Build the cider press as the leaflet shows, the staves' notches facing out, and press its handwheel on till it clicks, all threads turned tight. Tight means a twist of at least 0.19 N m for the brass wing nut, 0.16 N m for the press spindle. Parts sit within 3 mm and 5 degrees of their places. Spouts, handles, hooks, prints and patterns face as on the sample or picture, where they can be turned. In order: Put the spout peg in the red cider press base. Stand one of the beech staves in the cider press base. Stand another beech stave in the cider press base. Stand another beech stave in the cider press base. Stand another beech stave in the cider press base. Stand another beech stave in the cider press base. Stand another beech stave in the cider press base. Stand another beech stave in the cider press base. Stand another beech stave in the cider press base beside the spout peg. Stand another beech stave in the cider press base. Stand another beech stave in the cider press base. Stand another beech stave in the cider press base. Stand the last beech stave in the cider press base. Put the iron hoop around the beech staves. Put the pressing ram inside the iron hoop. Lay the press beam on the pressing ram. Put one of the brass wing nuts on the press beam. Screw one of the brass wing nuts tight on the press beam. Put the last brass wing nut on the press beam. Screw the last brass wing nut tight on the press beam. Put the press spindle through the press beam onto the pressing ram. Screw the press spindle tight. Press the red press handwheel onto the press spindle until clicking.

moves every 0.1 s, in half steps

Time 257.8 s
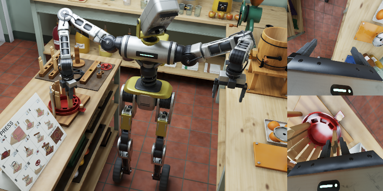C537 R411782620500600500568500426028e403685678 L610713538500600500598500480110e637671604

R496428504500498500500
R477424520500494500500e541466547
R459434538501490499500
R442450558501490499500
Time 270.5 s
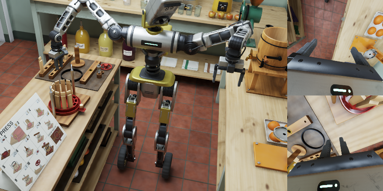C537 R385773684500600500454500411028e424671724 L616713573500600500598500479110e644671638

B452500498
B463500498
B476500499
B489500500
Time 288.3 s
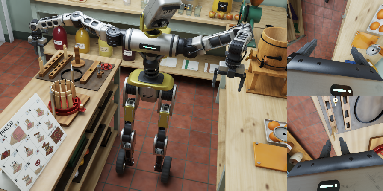C537 R342775721500600499596500472028e413705716 L613713560500600500598500479110e641671625

hold
R500502500
hold
hold
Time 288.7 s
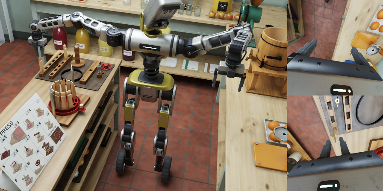C537 R342776722500600500597500474028e413705716 L614713559500600500598500479110e641671625

R499508499
R497518497501502499500
R497536497
R499550499
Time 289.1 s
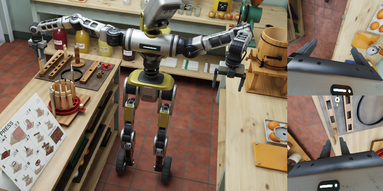C537 R342782721500600500596500473028e412708714 L614713559500600500598500479110e641671625

R501558501
R500554500
R499540499
R499526499
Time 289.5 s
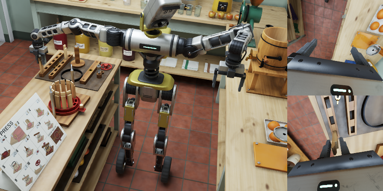C537 R342791721500600500596500473028e410715712 L614713559500600500598500479110e641671625

R500512500
hold
hold
R500500500500500500472
hold
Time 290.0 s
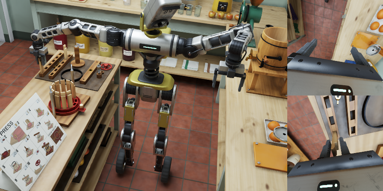C537 R342793721500600500596500473028e410716711 L614713559500600500598500479110e641671625

hold
hold
R500496500
R500486500
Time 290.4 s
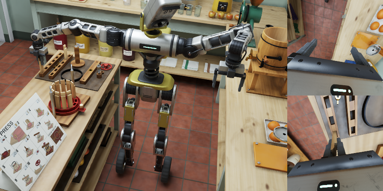C537 R342792721500600500596500473013e410716711 L614713559500600500598500479110e641671625

R501470501
R506448497
R511432489500496500500
R527424470499492499500
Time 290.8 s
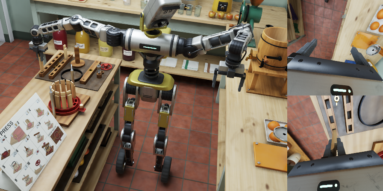C537 R343784721500600501596500474013e413708715 L613713559500600500598500479110e641671625

R544426448499490499500
R558434434500488500500
R565442426500488500500
R567450425497488500500e540450525
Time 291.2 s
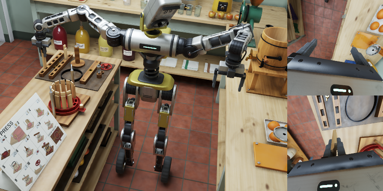C537 R354768707500600501598501483013e422695724 L614713560500600500598500479110e641671625

R567456422499488499500
R571462421499488499500
R571464421499488499500
R571466421499488499500
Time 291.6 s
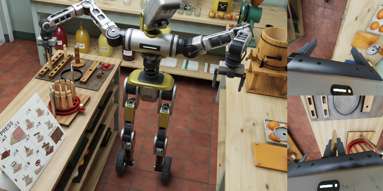C537 R367759692499600501600501491013e429687727 L614713559500600500598500479110e641671625

R571468418499488499500
R571470418499488499500
R571472418497486497500
R571474418497486497500
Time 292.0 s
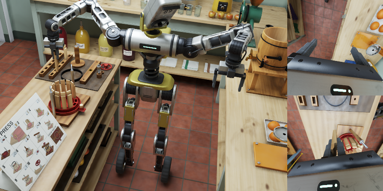C537 R384751673499600501600501502013e430682726 L614713559500600500598500479110e641671625

R572474417499488499500
R572476417500488500500
R572480417499488499500
R572484417499488499500
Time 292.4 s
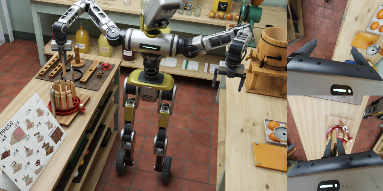C537 R399746655499600500599501511013e425680721 L614713559500600500598500479110e641671625

R571488418499488499500e449514455
R565496426499490499500
R555506436499492499500
R534526460500492500500
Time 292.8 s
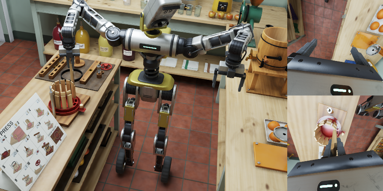C537 R413745639500600500598500518013e415683711 L614713559500600500598500479110e641671625

R514548483500494500500
R504574496
R501594499
R499600501
